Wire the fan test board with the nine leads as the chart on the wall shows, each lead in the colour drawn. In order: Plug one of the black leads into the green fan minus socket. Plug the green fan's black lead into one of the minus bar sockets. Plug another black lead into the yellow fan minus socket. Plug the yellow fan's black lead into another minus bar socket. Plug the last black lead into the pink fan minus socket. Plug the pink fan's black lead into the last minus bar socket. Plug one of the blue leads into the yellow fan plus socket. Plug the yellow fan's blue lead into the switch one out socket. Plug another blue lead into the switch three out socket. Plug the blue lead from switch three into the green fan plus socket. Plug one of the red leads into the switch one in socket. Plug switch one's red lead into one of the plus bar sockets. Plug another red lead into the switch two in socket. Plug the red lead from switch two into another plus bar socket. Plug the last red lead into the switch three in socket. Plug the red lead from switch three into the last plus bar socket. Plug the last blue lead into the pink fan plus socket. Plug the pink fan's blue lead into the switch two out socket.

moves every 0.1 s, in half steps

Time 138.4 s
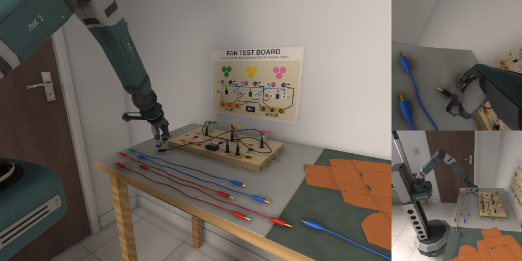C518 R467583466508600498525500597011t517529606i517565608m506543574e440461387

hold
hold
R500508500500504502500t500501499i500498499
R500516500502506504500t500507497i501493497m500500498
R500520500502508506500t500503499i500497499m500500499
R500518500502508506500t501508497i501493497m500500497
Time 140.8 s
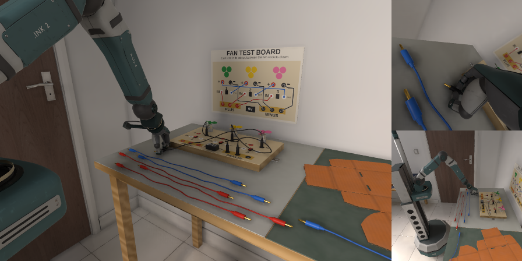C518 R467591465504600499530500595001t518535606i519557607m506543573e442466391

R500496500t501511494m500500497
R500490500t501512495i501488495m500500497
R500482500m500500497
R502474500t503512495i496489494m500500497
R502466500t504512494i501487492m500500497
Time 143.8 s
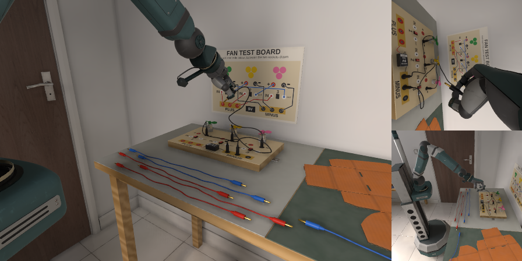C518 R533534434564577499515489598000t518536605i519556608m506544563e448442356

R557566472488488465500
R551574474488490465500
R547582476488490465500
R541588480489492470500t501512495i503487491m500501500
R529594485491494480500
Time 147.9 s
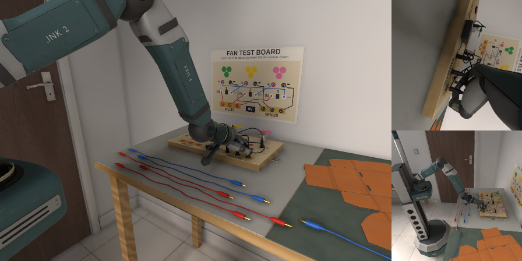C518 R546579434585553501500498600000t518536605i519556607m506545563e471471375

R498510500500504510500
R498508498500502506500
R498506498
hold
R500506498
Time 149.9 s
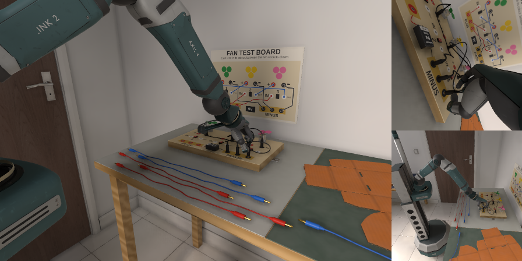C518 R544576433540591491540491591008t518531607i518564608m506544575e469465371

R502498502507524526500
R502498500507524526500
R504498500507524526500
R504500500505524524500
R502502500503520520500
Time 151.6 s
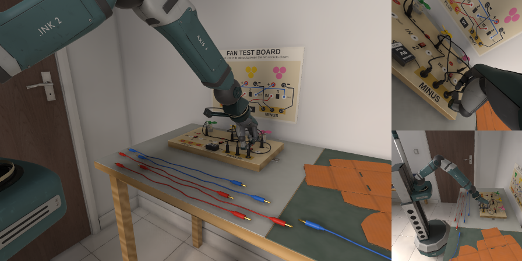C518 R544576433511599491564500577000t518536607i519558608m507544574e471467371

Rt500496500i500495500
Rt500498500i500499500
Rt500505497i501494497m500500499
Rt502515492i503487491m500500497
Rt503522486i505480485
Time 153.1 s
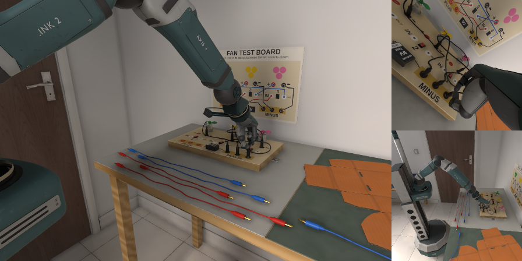C518 R544576433511599492564499577000t518537606i519554609m507544565e471467371

R498516500
R498518500
R500520500
R500518500
R500520498
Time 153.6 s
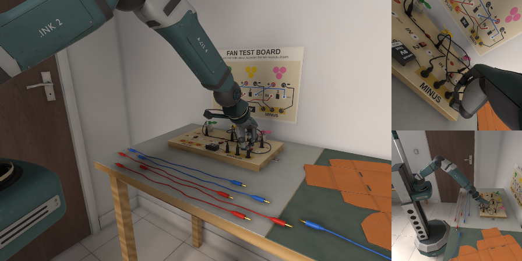C518 R544578434511599492564499577000t517537606i519554609m507545563e471468371

R500522498
R500524498
R500528498
R498530498
R498532498
R498534498
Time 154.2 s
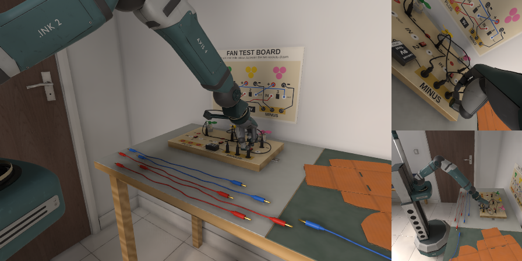C518 R544578434512599492564498577000t517537606i519554608m507545563e471468371

hold
hold
R500516498498500502500t504522487i505479485
R500500500500500500500t502511494i502491493m500499504
R500498500t501497499i499505498m499501507
R500500500t501492501i499511499m499499510
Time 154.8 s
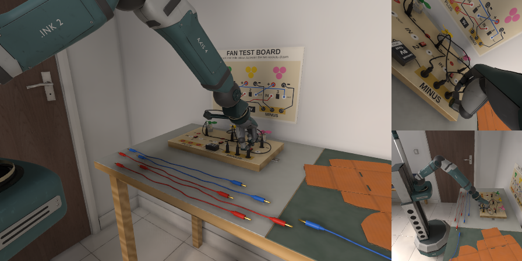C518 R544578434512599492564498577000t518536605i519555606m506544568e471467371

R498496502t500490502i498513500m500500508
R494492506t500493501i499508501m500499505
R490478510500498500500t500498500m500500504
R483464513500496500500i500499500
R471446519500496500500
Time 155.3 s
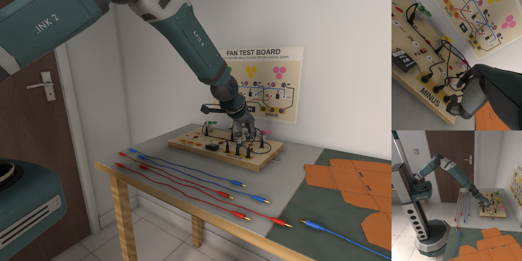C518 R542573435512599493563498578011t518528606i518566607m506543576e469465371

R459436522502494502500
R439436525502494502500m500500499
R423446527504496504500
R409460528506496506500m500500498
R403474528508498508500
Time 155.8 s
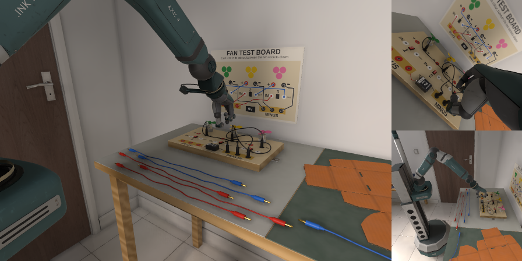C518 R522558443509600497559497581010t518529606i518565607m506543575e457453368

R401488530510500510500
R399500532510500510500
R397506531510498510500
R397506531507498512500
R395506531507498512500
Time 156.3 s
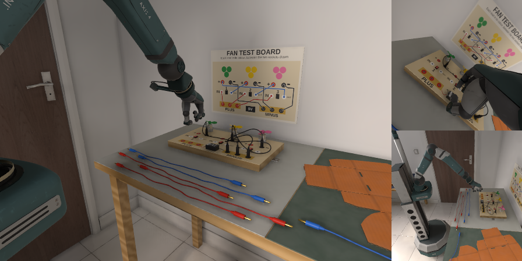C518 R496558451500600505559496581010t518529606i518565607m506543574e447448368

R397508531509498512500
R395508531509498512500
R397506531507498514500
R397506531505498514500
R395506531505496514500
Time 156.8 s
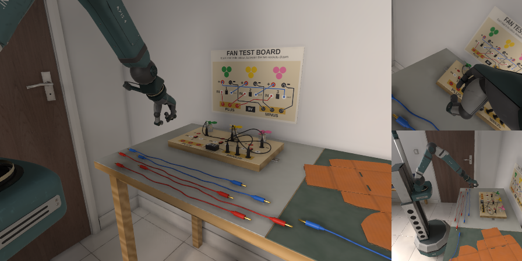C518 R469560459489599512558497581010t518529606i518565607m506543574e438446371

R395506531507496512500
R395508531507496512500
R399518530505496514500
R407532528503496512500
R427554523504498510500
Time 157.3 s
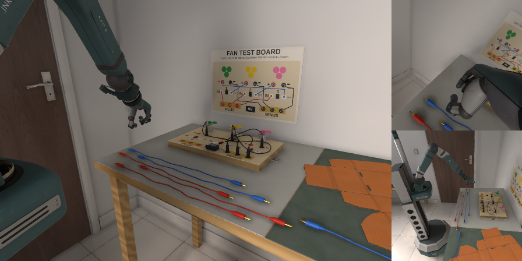C518 R444565466478596516555499583010t518529606i518565607m506543574e430448376

R447572516502498508500
R472578507
R488574503
R496556500
R498536500
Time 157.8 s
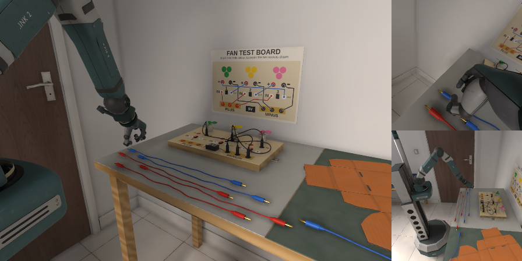C518 R438583468475595516555500584010t518529606i518565607m506543574e430458387

R500516500
R502506500
R502502500
hold
hold
R496508500500498498500t500502500
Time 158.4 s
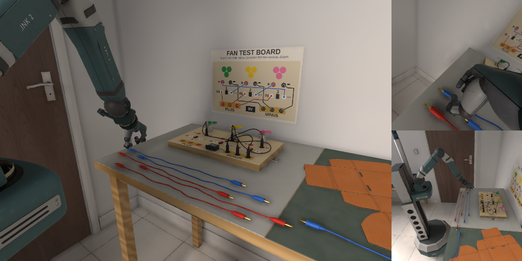C518 R439584468475595516555500584010t518529606i518565607m506543574e430460389

R494516502498494496500t500505499i501496499m500500499
R492520506498492494500t500502500i500498500m500501500
R492520506498492496500t500505498i501495498m500500499
R494520502498494496500t500499500i500500501m500500501
R498518502t501504498i501495498m500500499
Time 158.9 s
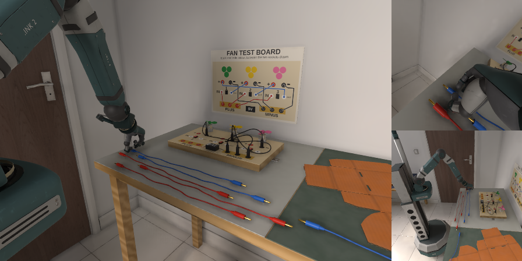C518 R437589469478597513550500587004t518533605i518561606m506543573e429463392

R500516500500500500500t500498501i500502501m500500501
R500512500
R500506500
Ri499501501
hold
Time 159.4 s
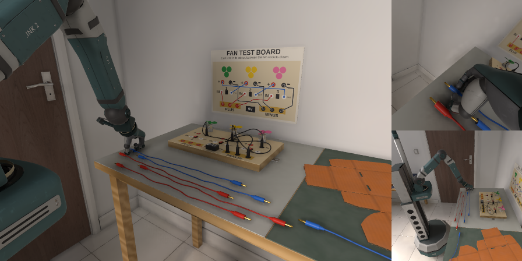C518 R437592469478597513550500587006t518532606i518563607m506543574e430465393

hold
Rt500504500i501495500
hold
Ri501495500
Ri500495500
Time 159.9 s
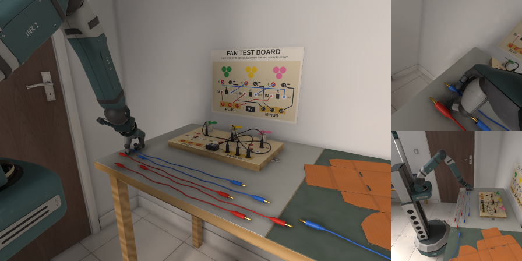C518 R437591469478597513550500587001t518535606i519559608m506543574e430465393

Rt500499499i500498499
Rt500505497i501494496m500500497
Rt501511494i502490493
Rm500500497
R500496500t501507498i501494498m500500497
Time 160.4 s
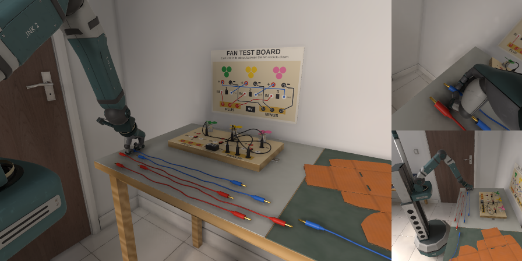C518 R437592469478597513550500587000t518536605i519556606m506543571e430465393

R500490500t501504499i501495499m500500497
R500482500m500500497
R500474500m500500497
R500466500t501506498i501493497m500500497
R500458500
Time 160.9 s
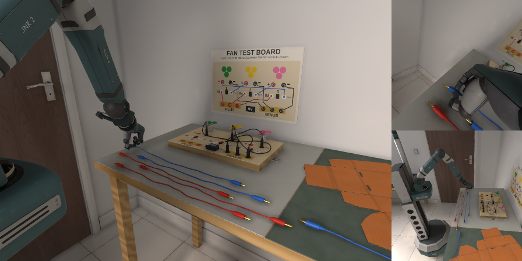C518 R437585469478597513550500587000t518536606i519556608m506544566e429461390

R500464500m500500497
R500480500
hold
Rt500507497m500501498
hold
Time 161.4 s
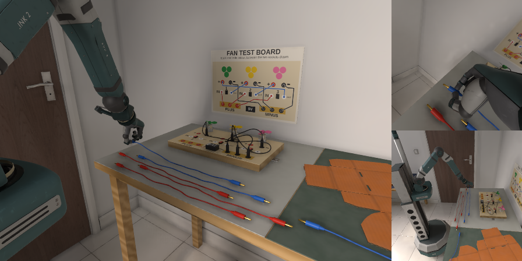C518 R437582469478597513550500587000t517536606i519556608m507544563e429458388

R500494500500498498500
R500482500500494494500
R500462500503486488500
R498444500505480482500
R500432500505476478500
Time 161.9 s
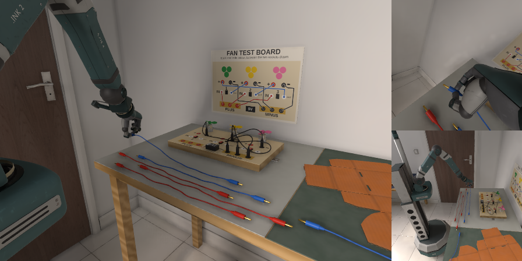C518 R437573469486598513539493592000t517536606i519556608m507545562e428454384

R502428500505474476500
R510430502505474474500
R524436505505476472500
R544450510505480470500
R565466513505484470500
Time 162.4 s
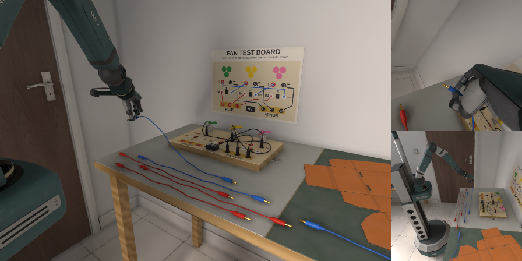C518 R445557470508598517516482597000t517536606i519556608m507545562e427446374

R585482516503486468500t502507497
R597492516503488468500i501493496
R603498519503490468500t502508496i502492495
R605500519501492466500t502510495i502490494
R605500517499492466500t501511494i502489493
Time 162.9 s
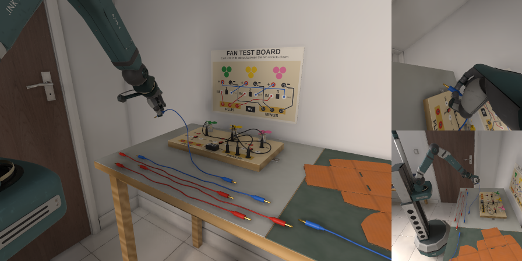C518 R468555475531593520502478598000t518536606i519556608m507545562e434449376

R605500517499492466500t502513493i502488492
R605500517499492466500t502514492i502487491
R605500517498492464500
R605498517498492464500
R605498517496492464500
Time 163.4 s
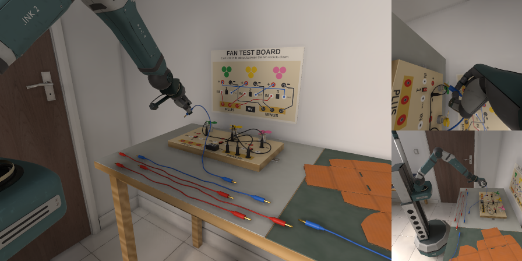C518 R499554480559578522486482597000t518536606i519555608m507545562e444457381

R605500517494492464500
R605500519494492464500
R603504517494494464500
R601508516494494464500
R587524516493494468500
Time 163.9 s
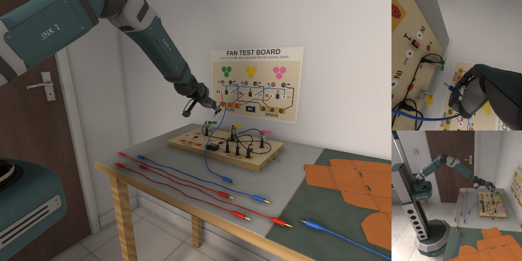C518 R524554484578559522477494597000t518536606i519555608m507545562e455468386

R566552511493496476500
R536574506497498486500
R514582501
R498568496t502512494i503489493
R489546487500500500500t501508497i501493496m500501500
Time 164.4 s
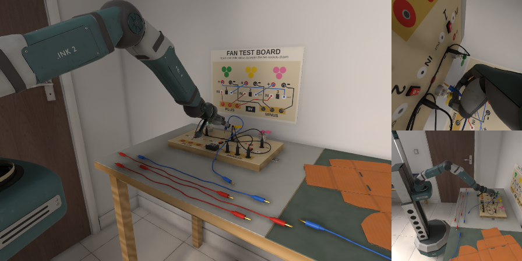C518 R533572485584550522475500597000t518536606i519555608m507545562e461483391

R487524487t501506498i501494497
R490510492t501506497
hold
hold
R500500500
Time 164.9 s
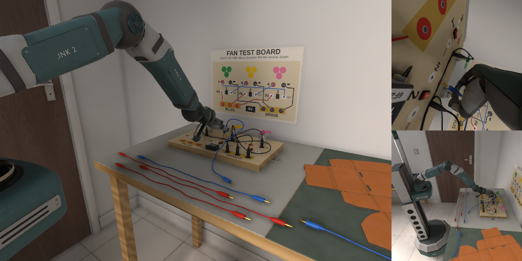C518 R532574483584550522474500597000t518536606i519556608m507545562e461484391

hold
hold
hold
hold
hold
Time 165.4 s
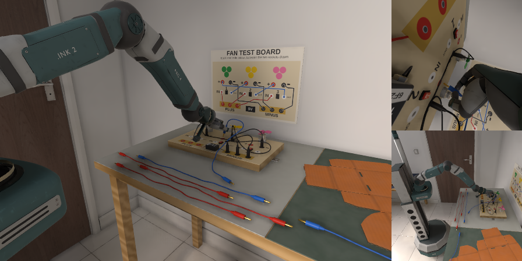C518 R532574483584550522475500597000t518536606i519556608m507545562e461484391

hold
hold
hold
hold
hold
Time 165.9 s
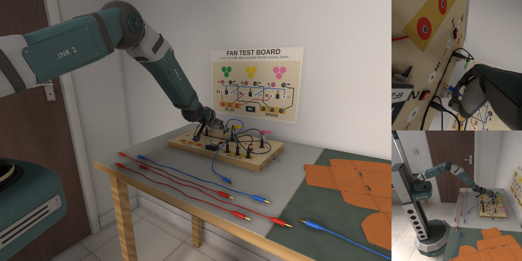C518 R532574483584550522475500597000t518536606i519556608m507545562e461484391

hold
hold
hold
hold
hold
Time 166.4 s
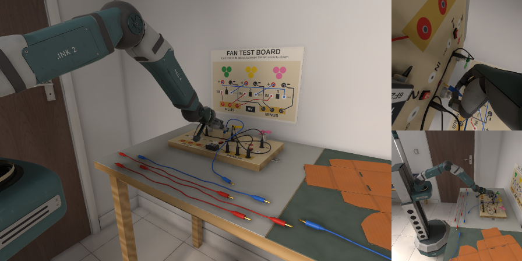C518 R532574483584550522475500597000t518536606i519556608m507545562e461484391

hold
hold
hold
R504506500
R506512502
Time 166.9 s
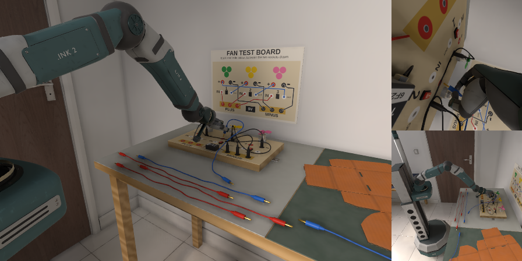C518 R532575483584550522475500597000t518536606i519556608m507545562e462484392

R502512496
R492504490
R487500483i502493496
R483500479t500506497
R483500479
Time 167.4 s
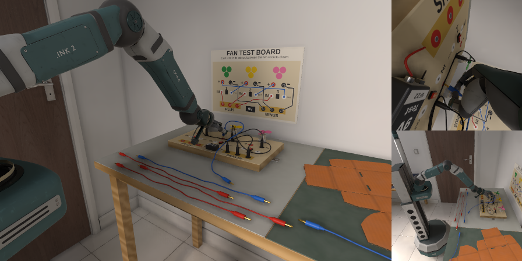C518 R530576480584550522475500597000t518536606i520556608m506545562e461483391

R483502477i501492495
R485500479i500493495
R489500483
R502500500i501493496
R515500519i501494496
